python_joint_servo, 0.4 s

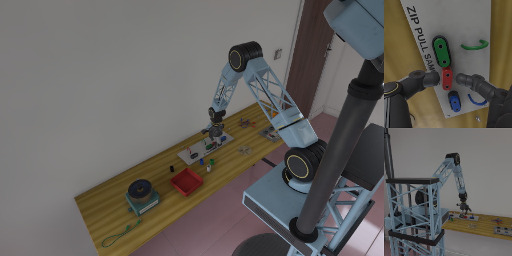R joints 8 50 -2 107 1 15 5, 723 -119 38, 14 -4 -99, 96 -26 15, 27, tips 0 -26 158, 30 125 157, 0 24 161, -30 124 157. Torso joints 586. Base. Camera -171 717 1051, 65 -48 -59, -62 -79 -5
arm.servo_j([0.144, 0.868, -0.032, 1.860, 0.016, 0.269, 0.085])
arm.gripper.move(0.027)
arm.move_thumb(0.000, -0.026, 0.158)
arm.move_index(0.030, 0.125, 0.157)
arm.move_middle(0.000, 0.024, 0.161)
arm.move_ring(-0.030, 0.124, 0.157)
torso.move(0.586)
base.move(0.000, 0.000, 0.000)

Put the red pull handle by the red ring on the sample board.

arm.servo_j([0.146, 0.880, -0.031, 1.859, 0.017, 0.257, 0.085])
arm.move_thumb(0.000, -0.027, 0.158)
arm.move_middle(0.000, 0.024, 0.160)
